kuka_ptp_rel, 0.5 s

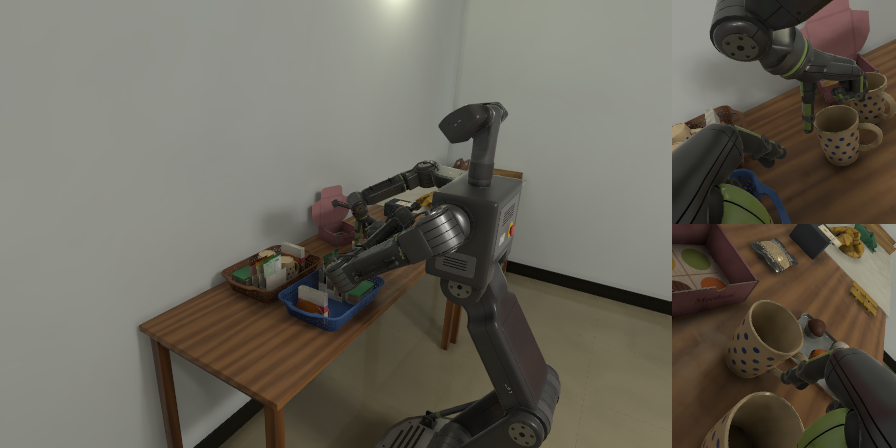R joints 88 33 -110 79 64 -93 133, 552 -298 116, 0 -1 -100, 14 -99 1, 96, tips 15 -12 123, 23 102 126, 6 106 125, -10 40 66, -21 39 59. L joints 54 6 -79 117 11 -90 90, 381 -148 191, 11 -38 -92, -97 14 -18, 96, tips 15 9 124, 24 -103 125, 7 -103 125, -9 -40 66, -21 -39 59. Torso joints 459. Base. Camera -289 1166 830, 52 -78 -36, -83 -56 2

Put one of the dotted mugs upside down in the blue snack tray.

R: PTP_REL {A1 -3.11, A2 -0.99, A3 -0.20, A4 -2.27, A5 -1.64, A6 2.22, A7 0.67}
R: GRIP(95.9)
L: GRIP(95.9)
